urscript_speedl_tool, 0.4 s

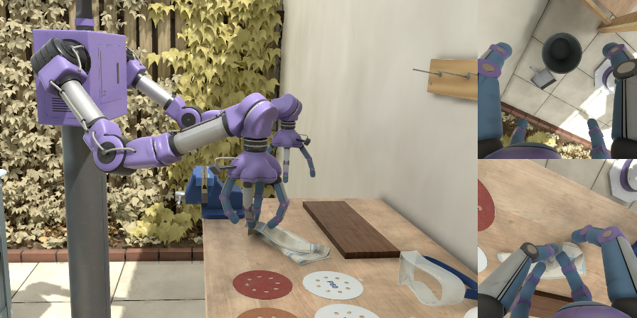R 49 406 1115, 1 100 0, 31 0 95, 1, tips 0 -11 180, 47 0 179, 0 9 178, -47 0 179. L 206 461 1845, 0 100 0, -10 0 -99, 195, tips 0 110 179, 110 0 179, 0 -110 179, -110 0 179. Camera 1354, 1 22 98, 100 -3 0

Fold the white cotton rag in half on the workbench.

speedl(in_tool([-0.027, 0.135, -0.093, -0.01, -0.13, 0.70]), a=5) # right
rq_move(255) # right
set_thumb([0.000, 0.000, 0.000]) # right
set_index([0.000, 0.000, 0.000]) # right
set_middle([0.000, 0.000, 0.000]) # right
set_ring([0.000, 0.000, 0.000]) # right
speedl(in_tool([0.000, 0.000, 0.000, 0.00, 0.00, 0.00]), a=5) # left
rq_move(0) # left
set_thumb([0.000, 0.000, 0.000]) # left
set_index([0.000, 0.000, 0.000]) # left
set_middle([0.000, 0.000, 0.000]) # left
set_ring([0.000, 0.000, 0.000]) # left
